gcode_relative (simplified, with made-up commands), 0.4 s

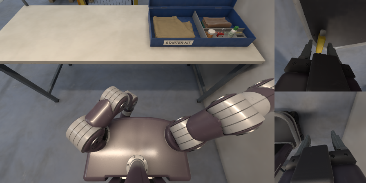R 183 -480 552, 0 1 -100, 17 -99 -1, 71. L 165 110 308, 0 -1 -100, -92 39 0, 52. Base. Head 0 62. Camera 5 -2 1349, 47 0 -88, 0 -100 0

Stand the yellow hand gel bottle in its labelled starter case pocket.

T2 G91 G1 X-0.8 Y-0.6 Z-24.2
